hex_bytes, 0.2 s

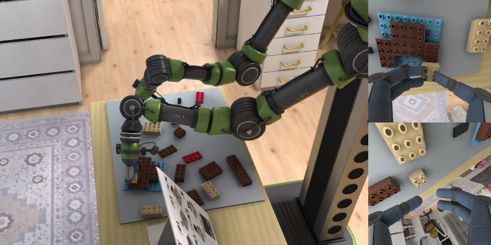R -198 1127 1238, -54 79 -29, -11 -41 -91, 24, tips 0 -21 129, 12 19 130, -12 20 131. L -164 1133 965, -4 100 0, -5 0 -100, 18, tips 0 18 130, 12 -17 130, -12 -17 131. Base. Camera 1200, 0 68 73, 100 0 0

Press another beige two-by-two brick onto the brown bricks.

81A7D286799CAE15A8CFE80080080080080080080080080080580180680481D802F95800800800800800800800800800800800800
